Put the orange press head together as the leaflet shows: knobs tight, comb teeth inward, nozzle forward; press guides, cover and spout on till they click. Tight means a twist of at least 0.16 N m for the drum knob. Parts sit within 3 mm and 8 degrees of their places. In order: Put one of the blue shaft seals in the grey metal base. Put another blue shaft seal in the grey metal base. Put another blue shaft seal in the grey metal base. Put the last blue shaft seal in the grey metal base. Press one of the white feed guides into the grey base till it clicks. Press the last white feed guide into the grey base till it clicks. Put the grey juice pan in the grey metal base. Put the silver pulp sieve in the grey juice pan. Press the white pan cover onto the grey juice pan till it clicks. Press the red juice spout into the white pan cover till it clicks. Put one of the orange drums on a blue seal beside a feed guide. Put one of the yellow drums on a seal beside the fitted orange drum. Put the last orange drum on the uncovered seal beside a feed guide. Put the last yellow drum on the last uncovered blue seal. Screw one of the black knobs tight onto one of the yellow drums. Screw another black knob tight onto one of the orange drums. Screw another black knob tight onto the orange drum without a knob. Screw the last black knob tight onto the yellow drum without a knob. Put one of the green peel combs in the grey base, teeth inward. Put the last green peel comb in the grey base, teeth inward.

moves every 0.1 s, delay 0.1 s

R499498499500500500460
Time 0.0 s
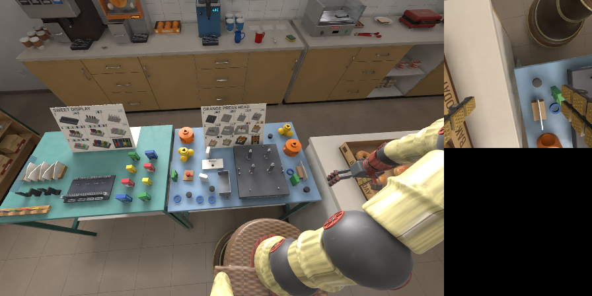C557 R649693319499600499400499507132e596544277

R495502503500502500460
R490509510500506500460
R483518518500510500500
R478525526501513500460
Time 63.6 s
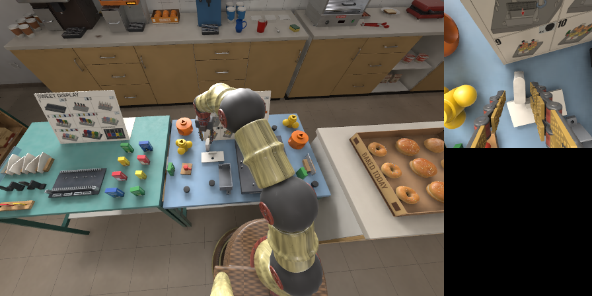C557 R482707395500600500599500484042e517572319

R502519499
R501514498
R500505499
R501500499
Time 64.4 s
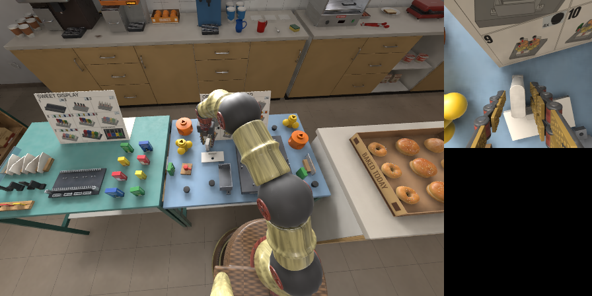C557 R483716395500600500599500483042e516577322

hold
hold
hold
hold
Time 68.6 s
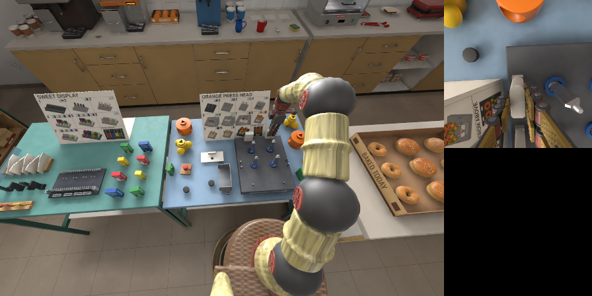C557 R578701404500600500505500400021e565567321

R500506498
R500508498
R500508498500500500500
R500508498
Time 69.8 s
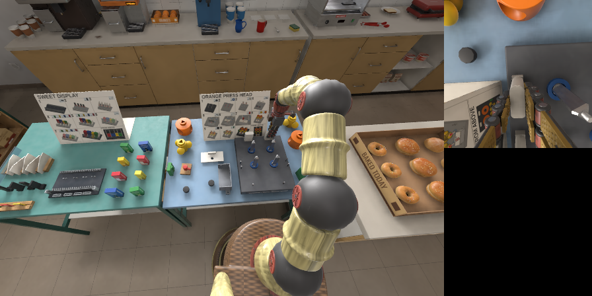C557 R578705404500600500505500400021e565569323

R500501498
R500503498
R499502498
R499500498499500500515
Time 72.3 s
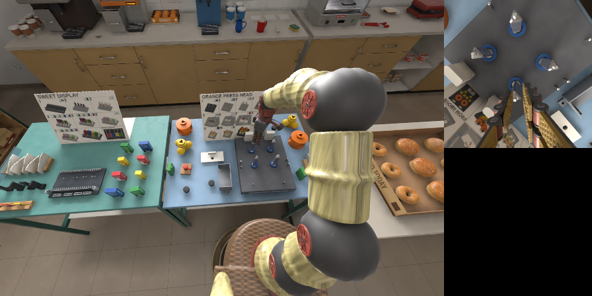C557 R550684376501600500439501420017e552545297

R469513467500523501500
R469519466500523501500
R469522466499524501500
R469523466499524501500
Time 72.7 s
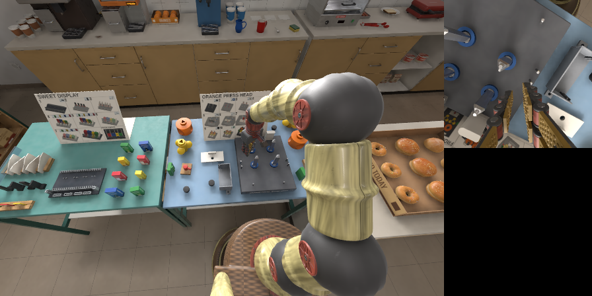C557 R537691362501600501416501446017e546543291

R469524466500523501500
R469525466500523501500
R471525468500523502500
R477522474500518502500
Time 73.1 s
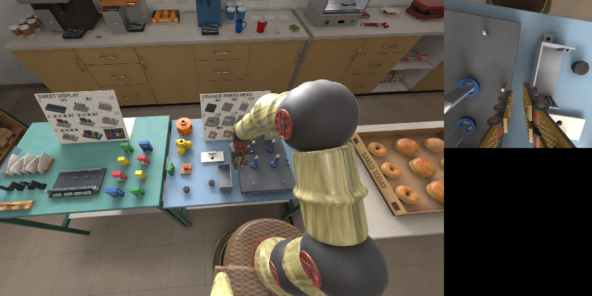C557 R523702348501600500402501478017e539545290

R484517482500512501500
R492509491500506501500
hold
R501498499
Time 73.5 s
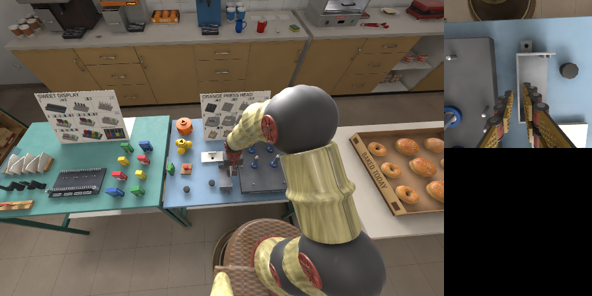C557 R517708342500600501400500494017e535548291

hold
R501500499
R501506499500501500500
R500514499
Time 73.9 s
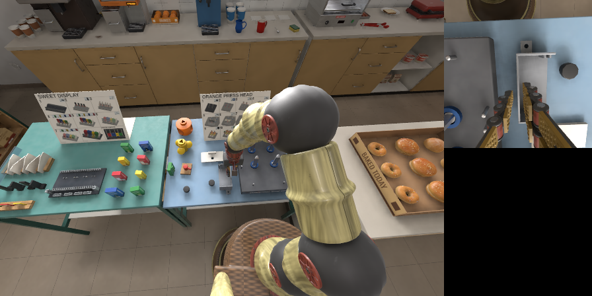C557 R517709342500600500400500494017e534548292

R500519499
R501521499
R501518499500500501500
R501512498
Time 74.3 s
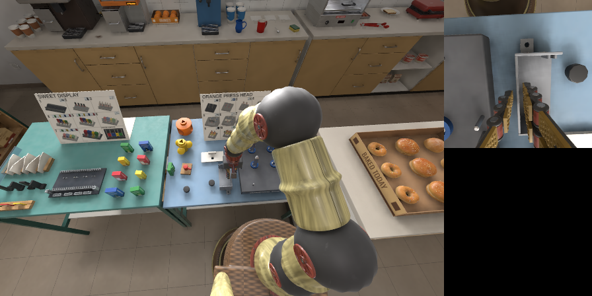C557 R517717342500600500400500494017e533553297

R501505499
hold
hold
R501498499500500500483
hold
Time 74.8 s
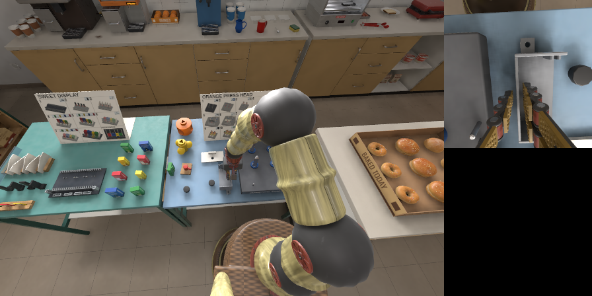C557 R517720342499600500400499494017e532555299

hold
hold
hold
hold
hold
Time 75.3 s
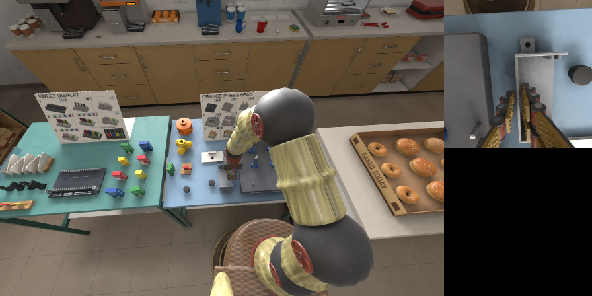C557 R517720342500600500400499494008e532555299

hold
hold
hold
hold
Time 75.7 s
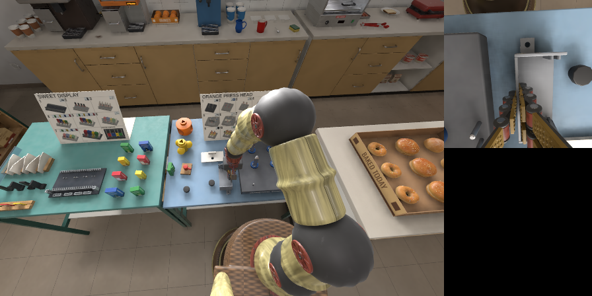C557 R517720342500600500400499494003e532555299

hold
R502486499500501500500
R504472498500503500500
R509458496500508500500
R516451493500514500500
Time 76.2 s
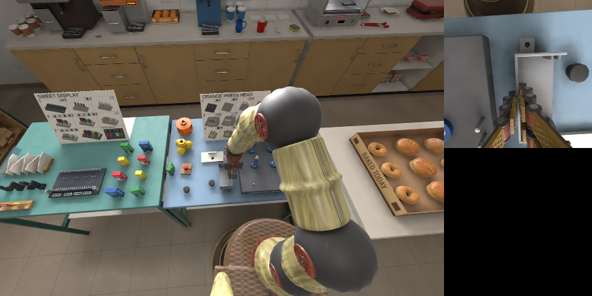C557 R518715342500600500400500496003e534552295

R522449491500519500500
R526450490499522500500
R529452489499524500500
R531454489499527500500
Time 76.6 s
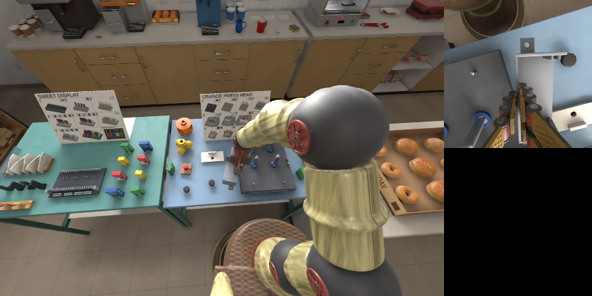C557 R526694339499600501402499522003e542539279

R534461487499530499500
R537470486499533499500
R539487485499535499500
R540502485499535500500
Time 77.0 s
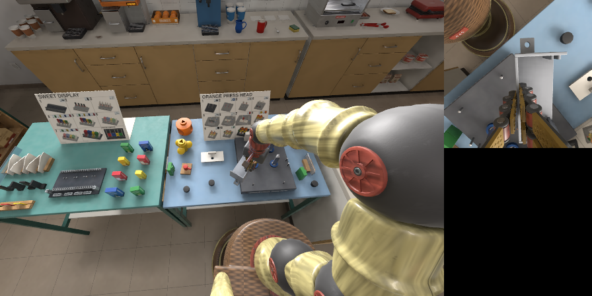C557 R539679334499600501420499560003e549532263

R540519485500535500500
R539529486500534499500
R538536485500533499500
R535537487500531499500
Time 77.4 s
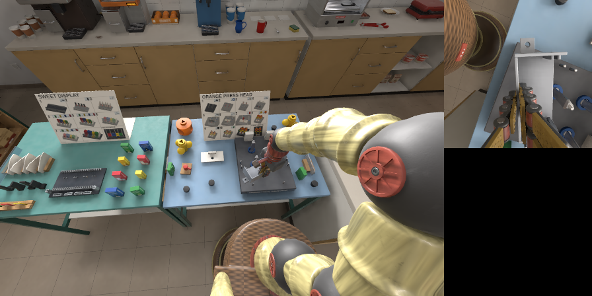C557 R555685328499600500460499592003e553533264

R526532489500523499500
R517525493500514499500
R508513496501507499500
hold
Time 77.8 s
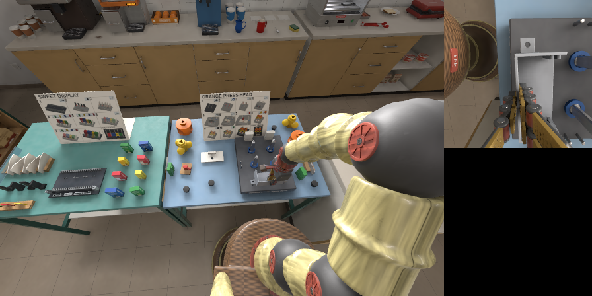C557 R566699324499600500493500600003e557538273

hold
hold
hold
R501500500
